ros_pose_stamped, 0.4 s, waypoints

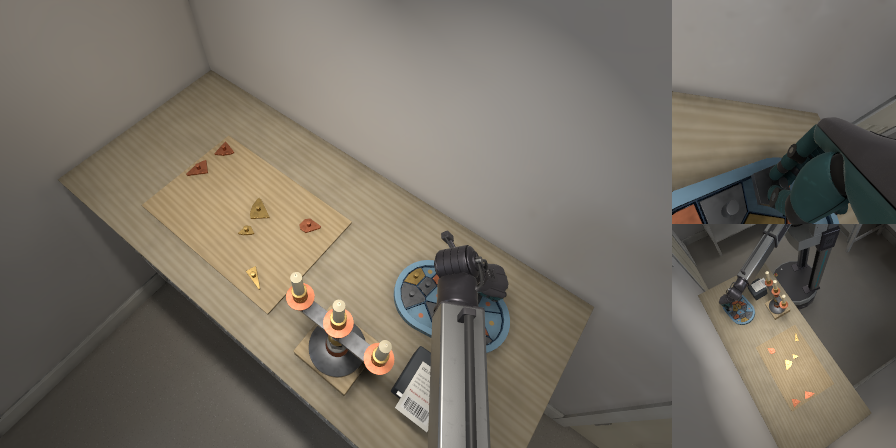R 772 439 60, 1 0 -100, 81 -58 1, 5, tips 15 36 122, 24 54 121, 6 59 123, -8 30 72, -17 31 65. Base. Camera 285 423 971, 33 36 -87, 74 -67 1
pose: {position: {x: 0.7715, y: 0.4395, z: 0.0597}, orientation: {x: 0.889, y: 0.458, z: 0.004, w: 0.001}}
gripper: {position: 0.0052}
thumb: {thumb_x: 0.0150, thumb_y: 0.0364, thumb_z: 0.1220}
index: {index_x: 0.0237, index_y: 0.0544, index_z: 0.1210}
middle: {middle_x: 0.0060, middle_y: 0.0590, middle_z: 0.1228}
ring: {ring_x: -0.0079, ring_y: 0.0303, ring_z: 0.0721}
little: {little_x: -0.0174, little_y: 0.0311, little_z: 0.0648}
base: {forward: 0.0000, left: 0.0000, turn_left: 0.000}

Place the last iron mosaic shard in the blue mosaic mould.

pose: {position: {x: 0.7706, y: 0.4381, z: 0.0495}, orientation: {x: 0.887, y: 0.462, z: 0.004, w: 0.001}}
gripper: {position: 0.0000}
thumb: {thumb_x: 0.0156, thumb_y: 0.0399, thumb_z: 0.1207}
index: {index_x: 0.0242, index_y: 0.0539, index_z: 0.1212}
middle: {middle_x: 0.0060, middle_y: 0.0563, middle_z: 0.1218}
ring: {ring_x: -0.0081, ring_y: 0.0301, ring_z: 0.0716}
little: {little_x: -0.0173, little_y: 0.0313, little_z: 0.0664}
base: {forward: 0.0000, left: -0.0001, turn_left: 0.000}
